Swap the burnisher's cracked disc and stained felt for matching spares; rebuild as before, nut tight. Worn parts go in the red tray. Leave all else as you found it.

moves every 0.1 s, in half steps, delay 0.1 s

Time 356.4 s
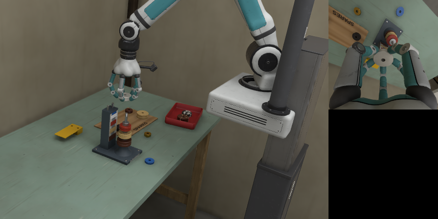C525 R479640576500600500426500433045t500469646i528491646m518525646r483524646l471491646e555509575

R518538466499492501500
R509524484500496500500
R506512495
hold
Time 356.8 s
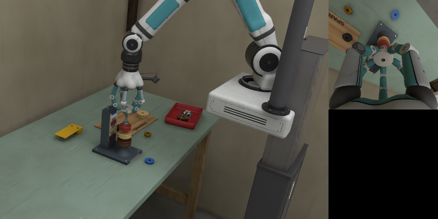C525 R482647569500600501429500429045t500469646i528491646m518525646r483524646l471491646e553511571

hold
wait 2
R501498501
R501502501
R503506500
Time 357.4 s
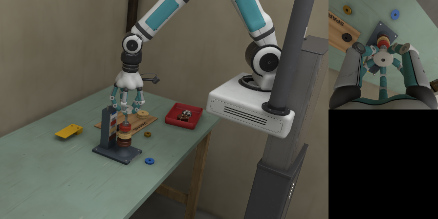C525 R482648569500600500429500429045t500469646i528491646m518525646r483524646l471491646e552511571

R503506500
R503506500
R503506500
hold
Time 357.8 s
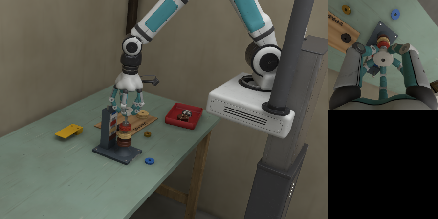C525 R482650569500600500429500429045t500469646i528491646m518525646r483524646l471491646e551512571

hold
Rt500507497i493502497l508502497
hold
hold
R503508500
